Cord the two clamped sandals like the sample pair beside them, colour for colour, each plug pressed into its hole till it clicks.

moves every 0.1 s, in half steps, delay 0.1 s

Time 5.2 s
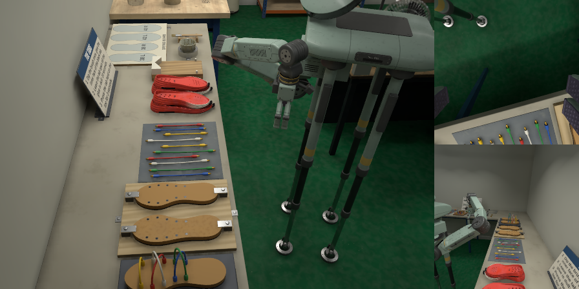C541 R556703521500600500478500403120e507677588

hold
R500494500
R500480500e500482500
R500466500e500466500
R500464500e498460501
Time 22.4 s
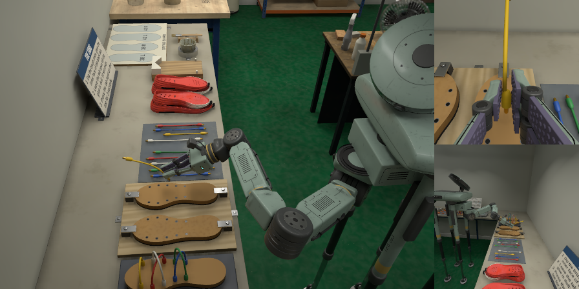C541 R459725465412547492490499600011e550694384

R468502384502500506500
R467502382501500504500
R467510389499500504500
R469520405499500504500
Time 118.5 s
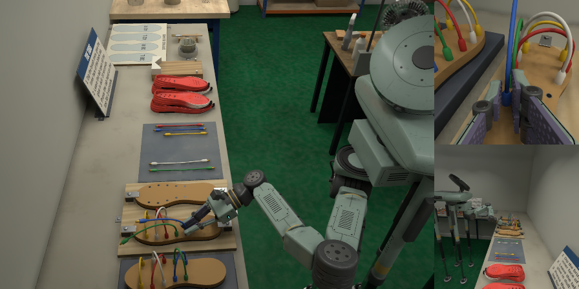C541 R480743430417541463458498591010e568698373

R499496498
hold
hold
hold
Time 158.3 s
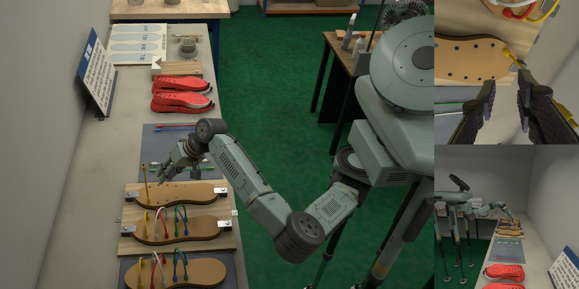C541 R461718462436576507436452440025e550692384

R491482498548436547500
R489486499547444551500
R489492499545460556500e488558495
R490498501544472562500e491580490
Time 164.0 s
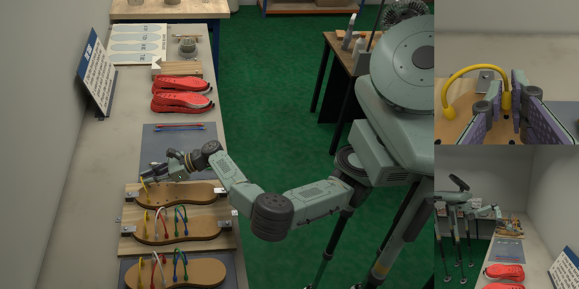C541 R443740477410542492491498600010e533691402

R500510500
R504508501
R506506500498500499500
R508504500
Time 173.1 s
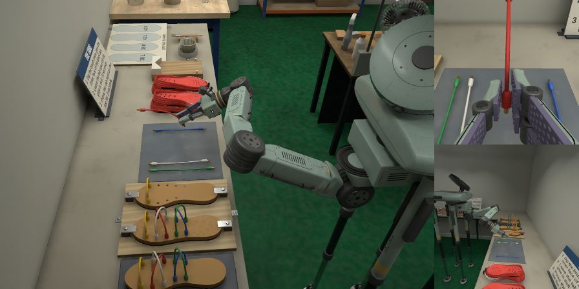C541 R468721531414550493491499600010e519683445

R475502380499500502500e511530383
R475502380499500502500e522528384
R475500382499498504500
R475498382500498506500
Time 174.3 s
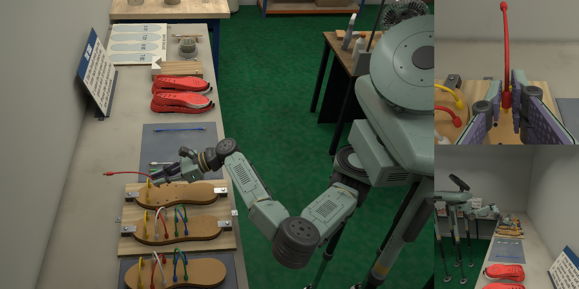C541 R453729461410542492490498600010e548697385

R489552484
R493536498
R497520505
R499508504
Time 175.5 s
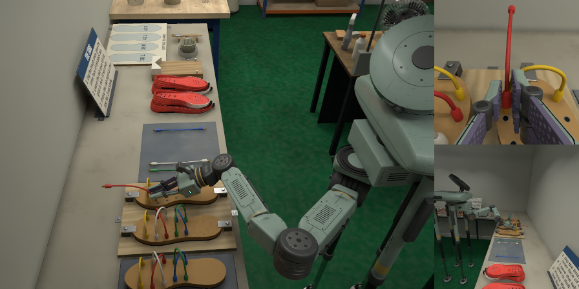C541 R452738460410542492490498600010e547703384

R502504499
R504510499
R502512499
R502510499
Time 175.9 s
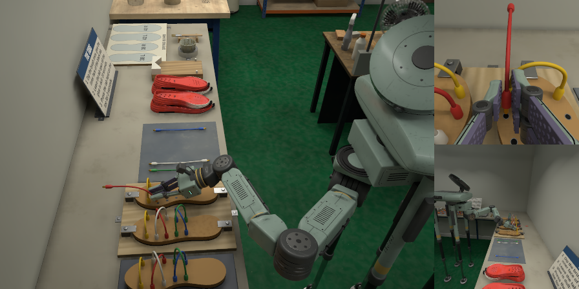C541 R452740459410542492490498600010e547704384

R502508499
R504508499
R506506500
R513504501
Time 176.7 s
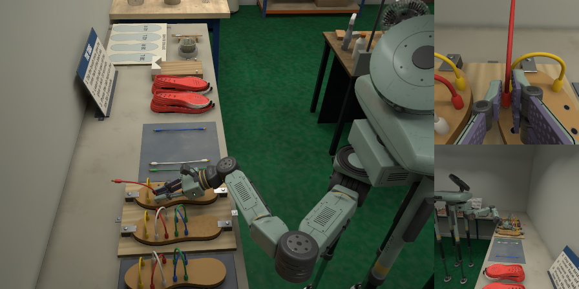C541 R455740460409541492491498600010e548705383

R500506500
hold
hold
hold
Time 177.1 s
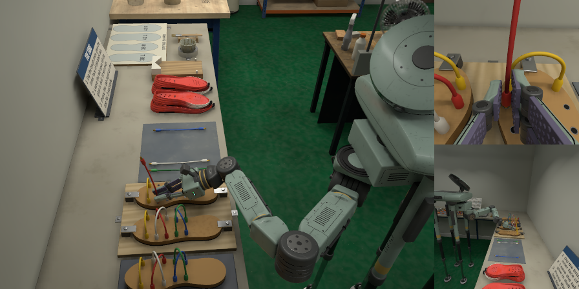C541 R455740460409541492490498600010e548704383

hold
hold
hold
hold
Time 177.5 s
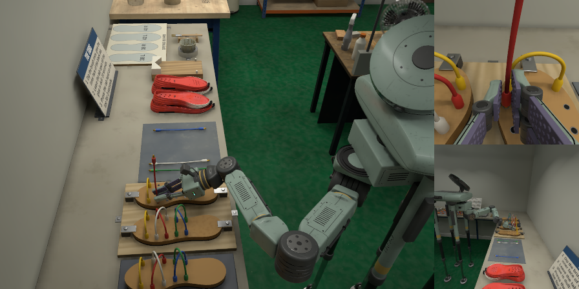C541 R455740460409541492490498600010e548704383

hold
hold
hold
R499510498
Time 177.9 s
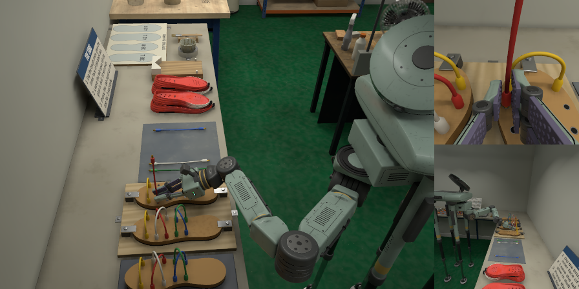C541 R455740460409541492490498600010e548704383

R499514498
R499520498499500498500
R499524498
R498528499
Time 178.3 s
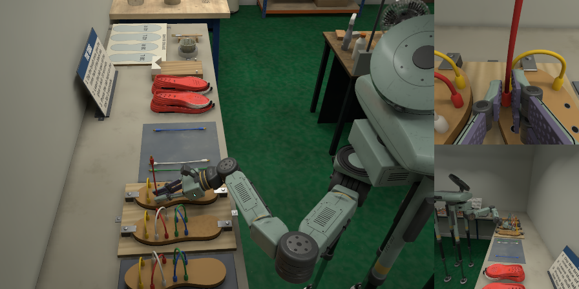C541 R455741460409540492491498600010e548706383

R498532499
hold
hold
R499512498
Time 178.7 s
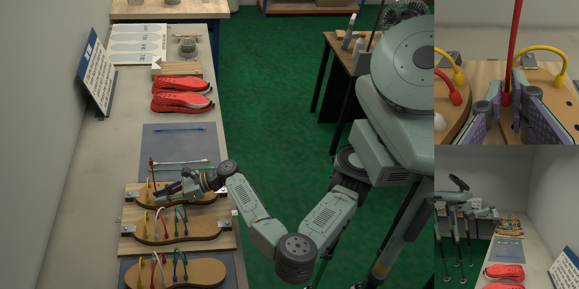C541 R455743460408540492491498600010e548707383

R499504498
R500498500
R500496500
hold
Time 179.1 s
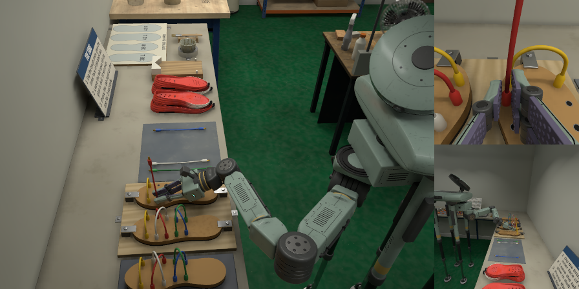C541 R455743460410542492491498600010e548705383

hold
hold
hold
hold
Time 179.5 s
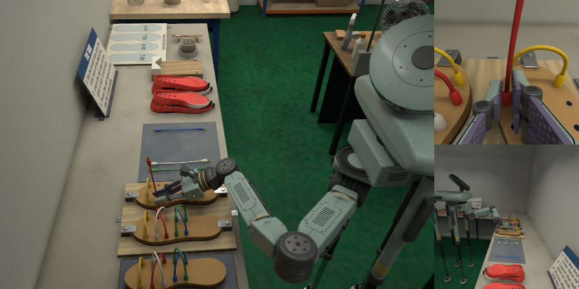C541 R455743460410542492491498600010e548705383

hold
hold
hold
hold
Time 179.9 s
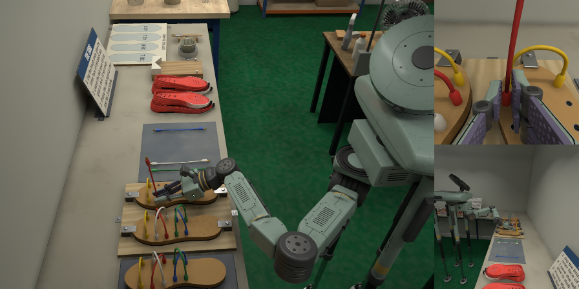C541 R455743460410543492491498600010e548705383

hold
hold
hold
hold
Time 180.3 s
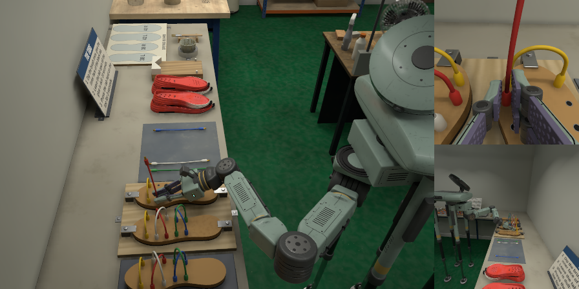C541 R455743460410543492491498600010e548705383

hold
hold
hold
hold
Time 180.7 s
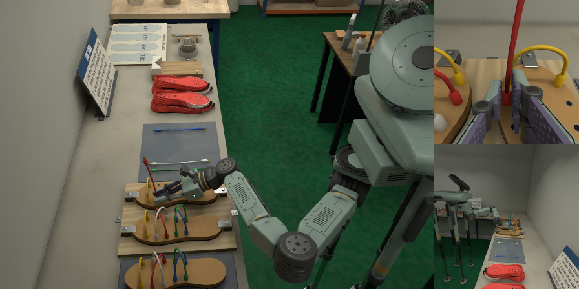C541 R455743460410543492491498600010e548705383

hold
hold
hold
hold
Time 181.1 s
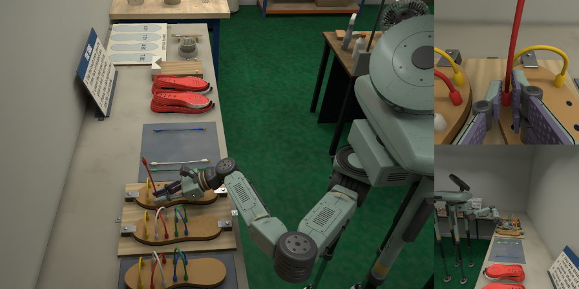C541 R455743460410543492491498600010e548705383

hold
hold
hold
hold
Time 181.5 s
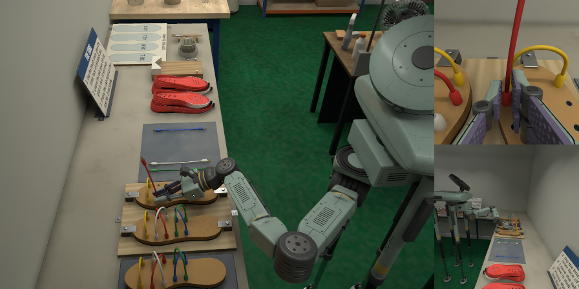C541 R455743460410543492491498600010e548705383

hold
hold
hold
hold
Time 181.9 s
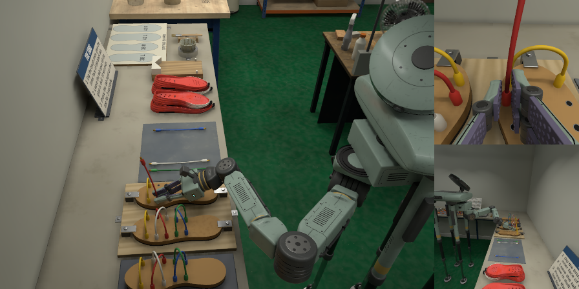C541 R455743460410543492491498600010e548705383

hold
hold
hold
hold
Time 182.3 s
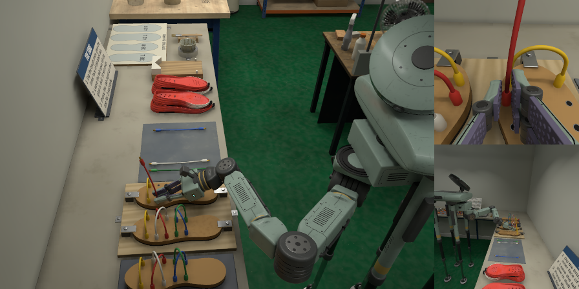C541 R455743460410543492491498600010e548705383

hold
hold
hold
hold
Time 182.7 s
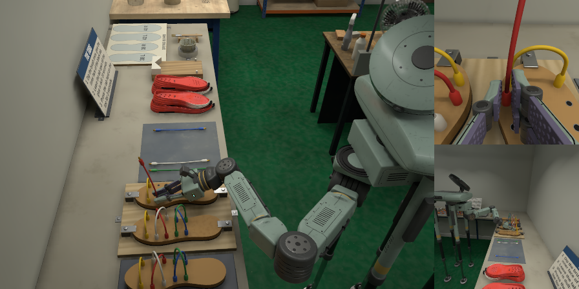C541 R455743460410543492491498600010e548705383

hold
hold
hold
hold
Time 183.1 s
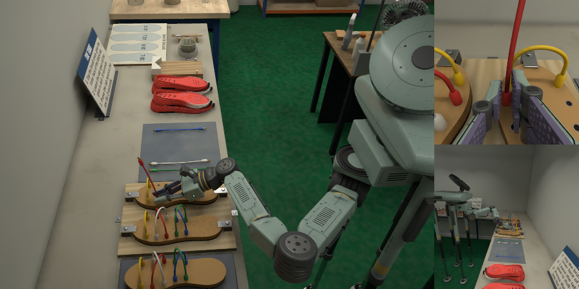C541 R455743460410543492491498600010e548705383

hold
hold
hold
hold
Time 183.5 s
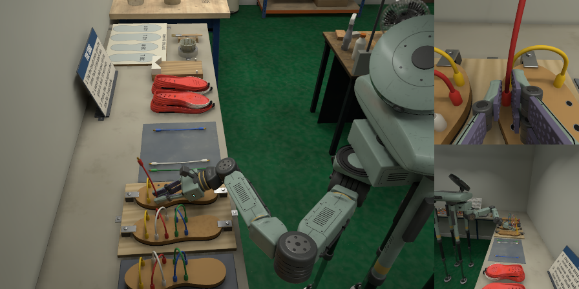C541 R455743460410543492491498600010e548705383

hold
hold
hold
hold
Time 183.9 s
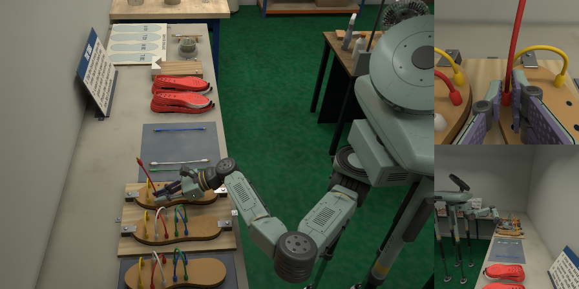C541 R455743460410543492491498600010e548705383

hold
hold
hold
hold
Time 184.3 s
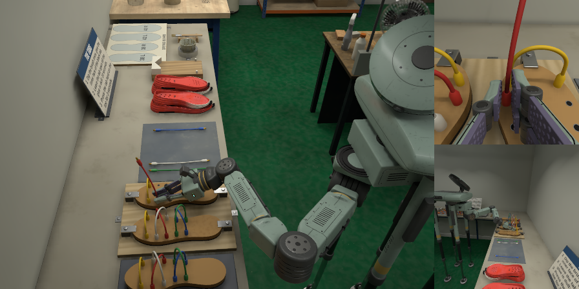C541 R455743460410543492491498600010e548705383

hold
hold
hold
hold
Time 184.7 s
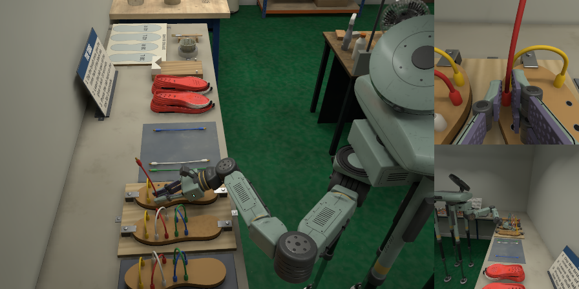C541 R455743460410543492491498600010e548705383

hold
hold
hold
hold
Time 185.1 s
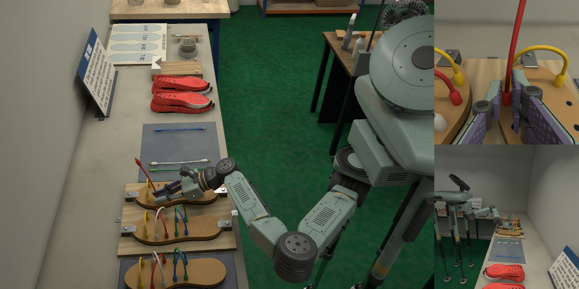C541 R455743460410543492491498600010e548705383

R502496499500500500510
hold
hold
hold
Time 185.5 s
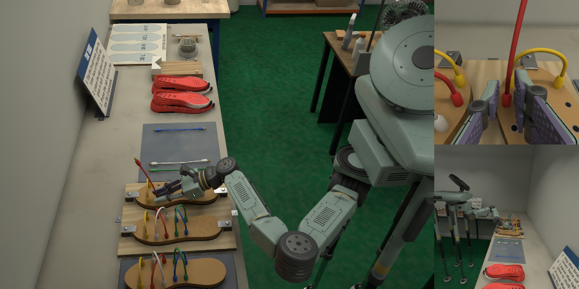C541 R455742460410543492491498600021e548705383

R502502499
R511496501499500498500
R522490504500500494500
R535480507506496484500
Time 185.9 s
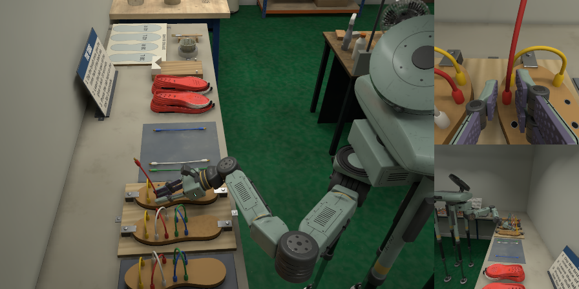C541 R457741460411544492491498600020e549703383

R540474508511490472500
R529472506524480458500
R514470506535470449500e476472527
R502468508545460444500
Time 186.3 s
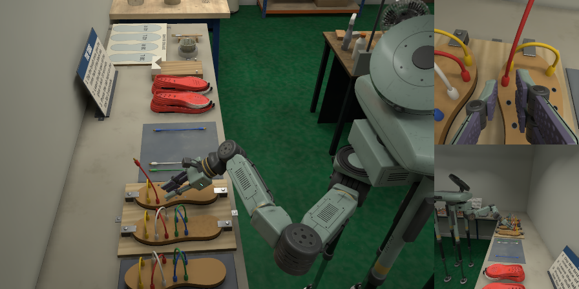C541 R463735461428569491474486596020e547697386

R498468509548452447505
R496470507547440462500
R495470505545430477500e471494531
R495470504542426486500e480490524
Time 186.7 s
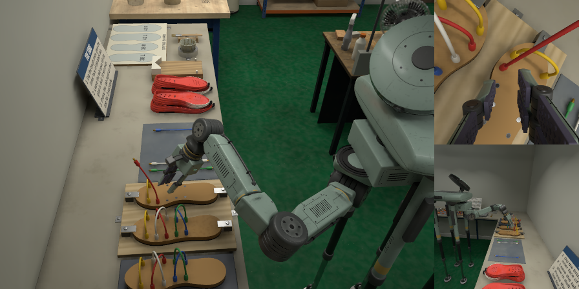C541 R463728463455589495432469566026e539696393

R493470504542422493500e486494516
R491472505545424504500e498504501
R491474505548428516500e510516485
R491472505550434530500e522526469
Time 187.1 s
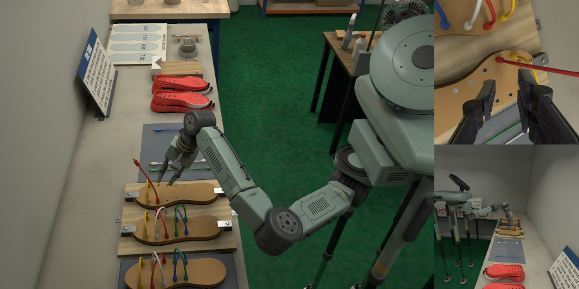C541 R461722464454589501411455507025e538697394

R489472505553438539500
R488472503552440544500
R490472503552438546500
R490472503552440546500
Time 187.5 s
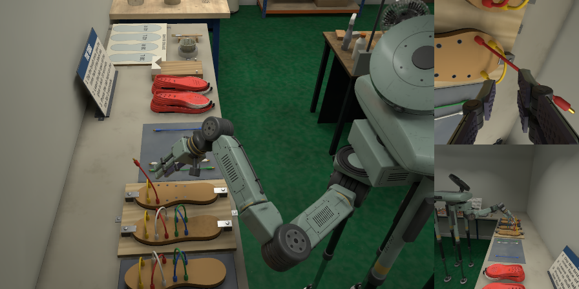C541 R459715465427568504440438449026e543705387

R490476503552442546500
R488482501553452548500
R484488502550464553500
R484498500545474558500e502582501
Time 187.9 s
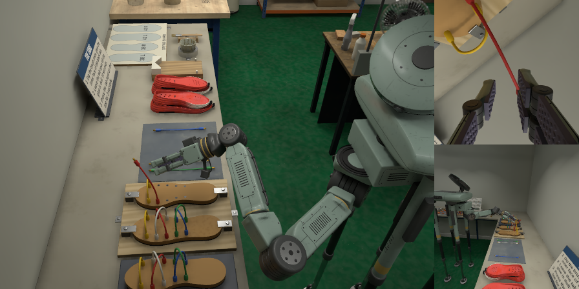C541 R456711465408538495485452413026e541718388

R484504500539484560500
R488504501530490548500
R492504500519494532500
R496502501509498516500
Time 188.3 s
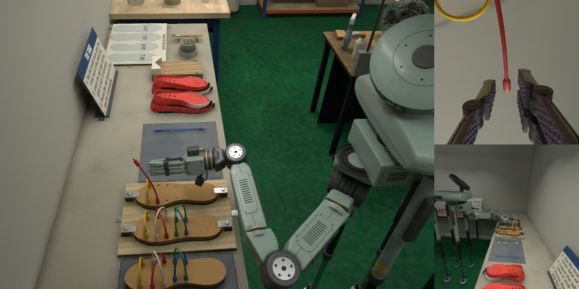C541 R453712465401505491507473404026e543735389

R500502500502500506500
R499500498
hold
hold
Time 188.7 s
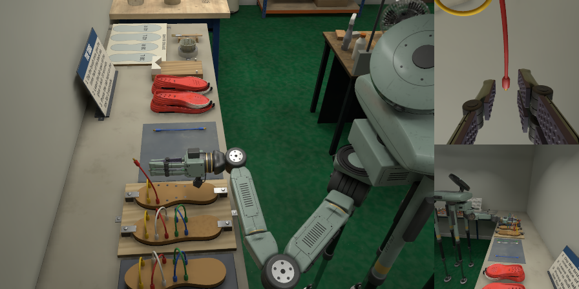C541 R453712465400503491508474404026e543736389

hold
R477500500500500492500
R454502498498500486500e480478512
R453504496e484476509
R464504498e491488505
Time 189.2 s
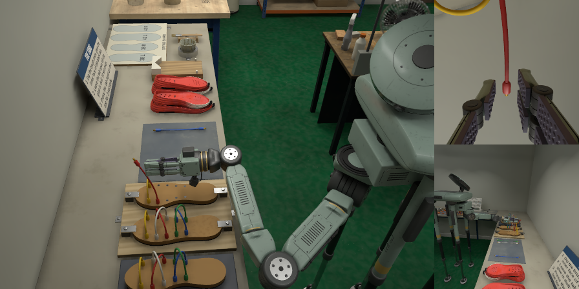C541 R447712465401509491506473404026e541733390

R479502500e495500505
R494500500
hold
R501500498500500500474
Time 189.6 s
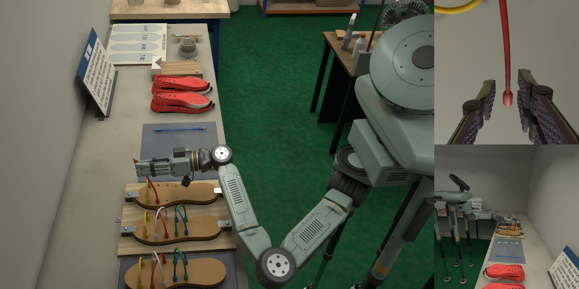C541 R443713465401509491506473404026e540733391

hold
hold
hold
hold
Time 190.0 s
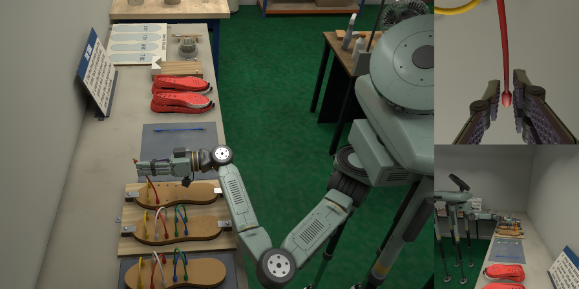C541 R443713464401509491506473404011e540733391

hold
hold
hold
R499502502486502496500
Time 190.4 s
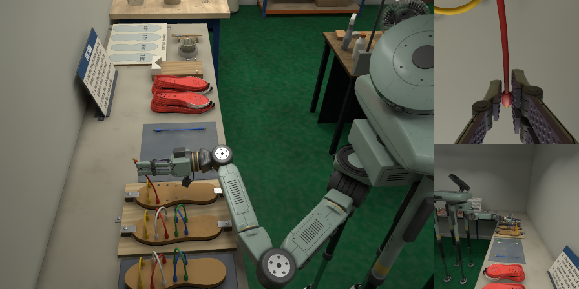C541 R443713464401509491506473404011e540733391

R498506507469506492500
R502510516445510490500e499430488
R506514523428514487500e498406492
R515518533419518485500e499396498
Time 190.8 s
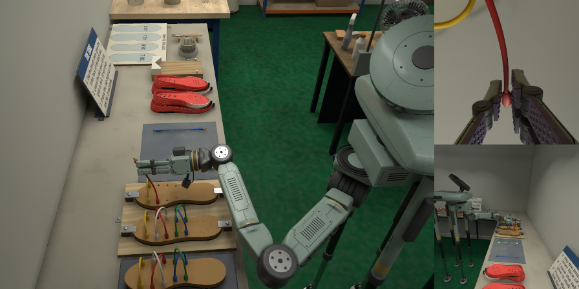C541 R444714467401512493499445417011e540719389

R528522540415520484500e500388506
R540526541415522484500e504390513
R548522538415522486500e506390521
R552520529416524488500e511412518
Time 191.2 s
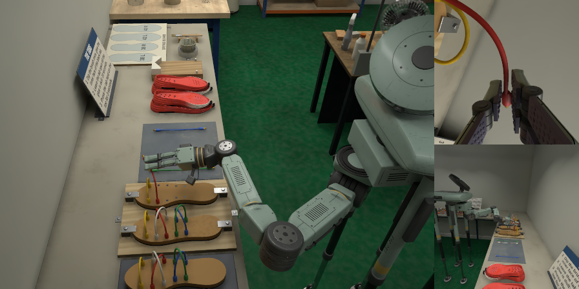C541 R450719475402520498481407468011e540695392

R547518520418526490500e515444508
R539518512418528490500e512482497
R527518509419528492500e509496493
R516520506417532492500e507504494
